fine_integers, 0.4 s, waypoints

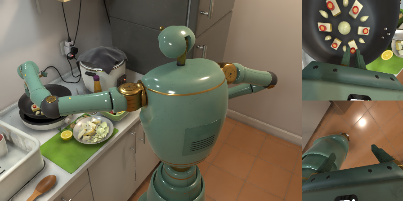R 182 -321 711, 0 0 -100, 0 -100 0, 110. L 423 603 985, 3 -5 -100, -85 -53 0, 15. Base. Camera -798 551 1869, 71 -33 -61, -41 -91 1
18190,-32056,71092,31413,-8,-10,11000,42330,60325,98539,27158,-15120,788,1543,0,0,0

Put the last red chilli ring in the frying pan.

18195,-32075,71079,31414,-9,-4,11000,42345,60348,97860,27172,-15134,777,1241,0,8,0
